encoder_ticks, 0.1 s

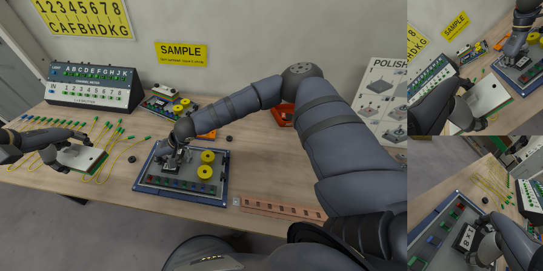R joints 98 22 -115 109 69 -40 33, 455 30 828, 0 -12 -99, 43 90 -11, 55, tips 15 10 124, 24 80 125, 6 81 125, -10 43 56, -22 42 51. L joints 126 81 -119 127 88 -56 17, 450 280 974, 0 0 -100, -87 50 0, 65, tips 16 -6 125, 23 -86 125, 6 -86 126, -10 -43 56, -22 -42 51. Torso joints 622. Base. Head -15 48. Camera 127 -20 1332, 65 -17 -74, -26 -97 0
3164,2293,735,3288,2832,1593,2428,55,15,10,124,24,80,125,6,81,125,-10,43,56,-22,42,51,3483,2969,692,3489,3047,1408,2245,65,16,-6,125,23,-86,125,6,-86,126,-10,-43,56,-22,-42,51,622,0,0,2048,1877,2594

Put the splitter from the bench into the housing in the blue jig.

3157,2301,733,3267,2898,1624,2375,40,16,27,122,23,71,124,6,72,124,-11,42,57,-21,41,52,3482,2970,692,3490,3046,1409,2246,50,16,-24,124,23,-78,125,6,-77,124,-11,-42,56,-22,-42,51,623,0,0,2048,1877,2594
